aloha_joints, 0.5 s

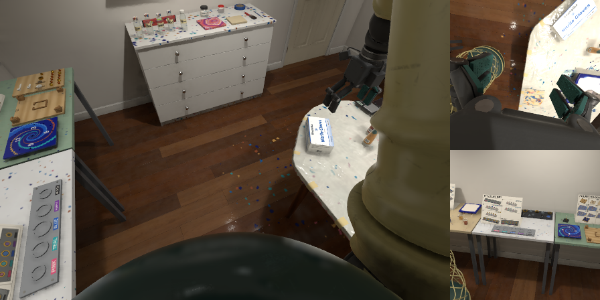R joints 151 -3 -44 122 33 -43 -64, 514 -524 1223, 0 0 -100, 0 -100 0, 112. Torso joints 794. Base. Head -16 51. Camera 122 -22 1637, 60 -17 -78, -28 -96 0
[2.637, -0.056, -0.762, 2.132, 0.575, -0.749, -1.123, 1.00, 0.794, 0.000, 0.000, 0.000, -0.282, 0.892]

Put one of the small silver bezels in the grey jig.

[2.639, -0.056, -0.763, 2.134, 0.574, -0.749, -1.124, 1.00, 0.794, 0.147, 0.000, 0.001, -0.282, 0.891]
